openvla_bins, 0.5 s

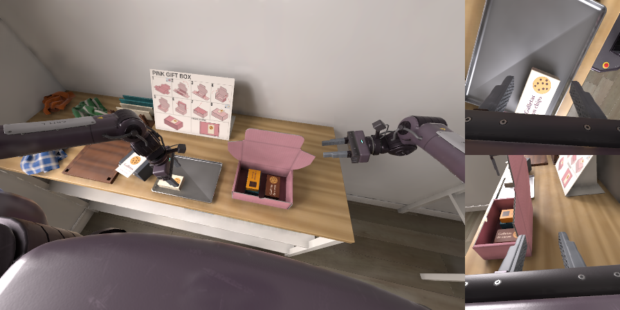R 353 -23 635, -89 7 44, 21 -80 56, 45. L -227 79 681, 17 55 82, 10 82 -57, 79. Base. Head 12 55. Camera 1555, 0 -57 -82

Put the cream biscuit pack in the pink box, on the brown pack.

128 128 128 128 128 128 105 97 127 133 129 160 175 184 128 128 128 128 128
